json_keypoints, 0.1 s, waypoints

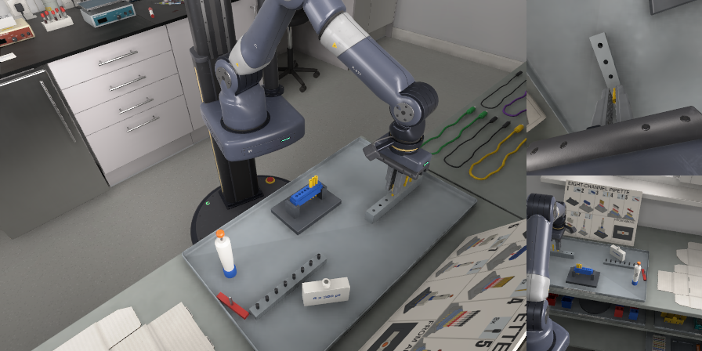R 557 184 67, 0 0 -100, -97 -26 0, 7. Base. Camera 990 -292 669, -69 25 -68, 41 91 -8
{"arm": {"points": [557.5, 184.8, 186.7, 570.7, 188.0, 66.7, 544.2, 180.9, 66.7]}, "base": [0.0, 0.0, 0.000]}

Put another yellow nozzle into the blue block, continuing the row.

{"arm": {"points": [557.7, 184.7, 186.7, 570.5, 188.3, 66.7, 544.4, 181.3, 66.8]}, "base": [-0.2, 0.3, 0.000]}
